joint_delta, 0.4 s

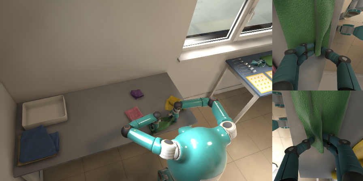R joints 74 38 -76 102 73 -83 73, 398 -64 25, 0 -1 -100, 99 11 0, 15, tips 0 -17 146, 12 17 147, -12 14 147. L joints 64 54 -71 119 -111 84 -96, 354 154 25, 0 1 -100, -100 -10 0, 17, tips 0 17 145, 12 -17 147, -12 -17 147. Torso joints 486. Base. Camera -375 673 1567, 60 -26 -76, -32 -94 7

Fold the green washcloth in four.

R500500500499500500499485t500508500i500491500m500491500 L501499500494501499495483t500492500i500508500m500509500 B500500500
